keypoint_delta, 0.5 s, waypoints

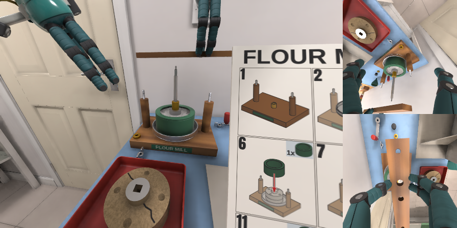R 78 -30 326, 0 100 -1, -11 -1 -99, 33, tips 0 -25 144, 12 25 146, -12 25 146. L -154 28 261, 35 90 25, -59 0 81, 126, tips 0 82 141, 12 -81 142, -12 -81 142. Base. Head -14 24. Camera 1064, 0 41 91, 100 0 0

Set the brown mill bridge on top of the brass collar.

R475513522499499486499500516t500532484i500474490m500473490 L500500500t500500500i500500500m500500500 B500500500
